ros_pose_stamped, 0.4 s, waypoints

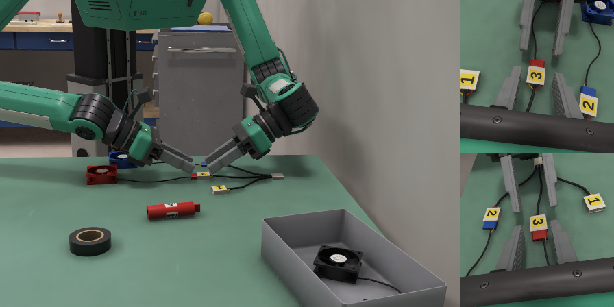R 402 -203 32, 56 67 -49, 77 -64 0, 33. L 437 -163 31, -53 -63 -57, -76 64 -1, 39. Base. Camera 1173 -978 394, -62 73 -30, 76 65 2
right_pose: {position: {x: 0.4023, y: -0.2033, z: 0.0322}, orientation: {x: -0.781, y: -0.365, z: -0.458, w: 0.217}}
right_gripper: {position: 0.0333}
left_pose: {position: {x: 0.4367, y: -0.1628, z: 0.0312}, orientation: {x: 0.372, y: -0.803, z: 0.198, w: 0.421}}
left_gripper: {position: 0.0386}
base: {forward: 0.0000, left: 0.0000, turn_left: 0.000}

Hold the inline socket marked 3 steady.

right_pose: {position: {x: 0.4084, y: -0.1981, z: 0.0162}, orientation: {x: -0.780, y: -0.367, z: -0.458, w: 0.216}}
left_pose: {position: {x: 0.4319, y: -0.1695, z: 0.0152}, orientation: {x: 0.377, y: -0.801, z: 0.202, w: 0.419}}
base: {forward: 0.0002, left: 0.0001, turn_left: 0.000}
